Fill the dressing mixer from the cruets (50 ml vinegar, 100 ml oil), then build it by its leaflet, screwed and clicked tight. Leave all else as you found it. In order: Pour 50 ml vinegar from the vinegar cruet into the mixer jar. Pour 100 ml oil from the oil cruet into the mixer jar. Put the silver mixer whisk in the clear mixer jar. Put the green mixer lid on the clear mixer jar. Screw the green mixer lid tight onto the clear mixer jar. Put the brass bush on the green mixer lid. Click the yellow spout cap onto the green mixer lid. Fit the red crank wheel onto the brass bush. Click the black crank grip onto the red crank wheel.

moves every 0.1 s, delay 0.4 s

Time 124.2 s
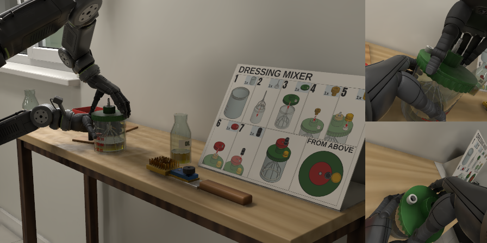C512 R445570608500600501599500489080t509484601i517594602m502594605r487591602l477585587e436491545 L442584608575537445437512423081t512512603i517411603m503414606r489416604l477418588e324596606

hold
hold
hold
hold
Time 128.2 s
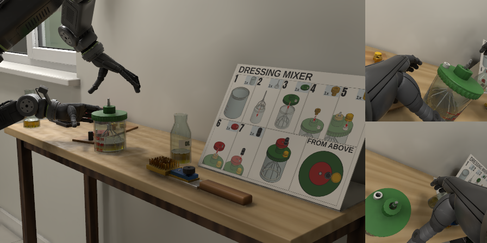C512 R450553594501600503597498523080t513475594i517604595m503604596r489604593l476599577e439476522 L429578617574537444437512423081t512524596i518398596m503398597r489397595l477403578e312592615

R512495468501478499500e515534440
R512495468501478499500e510538441
R511495468501478499500e506540443
R512496468501478498500e501541446
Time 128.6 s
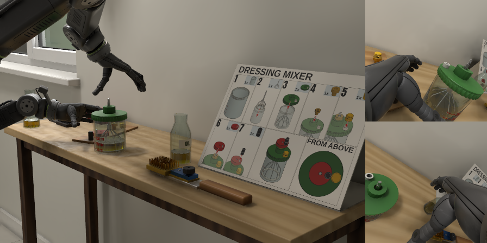C512 R455551583502600504587497549080t513475594i517604595m503604596r489605593l476599576e448482501 L429578617574537444437512423081t512524596i518398596m503398597r489397595l477403578e312592615

R512496468500478498500e497541450
R512496468500478498500e492537455
R512495468500478498500e489533460
R512495468501477499500e486528463
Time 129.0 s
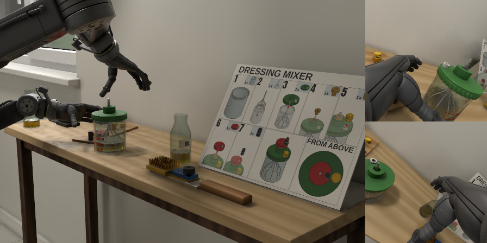C512 R460550570502600506569494572080t513475594i517604595m503604596r489605593l476599576e452498475 L430578617574537444437512424081t512524596i518398596m503398597r489397595l477403578e312592615

R512495469501477499500
R512495469501477499500
R512495469500478498500
R512495470500479498500
